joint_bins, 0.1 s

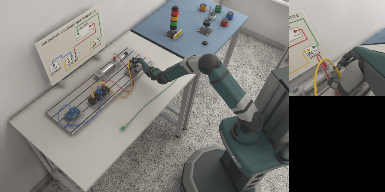R joints 56 46 98 -46 73, 501 -597 927, 90 -32 -29, -29 -95 15, 0, tips 22 36 106, 19 58 108, 6 45 62. Torso joints 528. Base. Camera 748 518 2095, -18 -59 -79, -96 29 0

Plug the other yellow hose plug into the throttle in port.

128 127 128 127 128 0 128 123 130 127 133 130 128 128 128 128 128 128 128
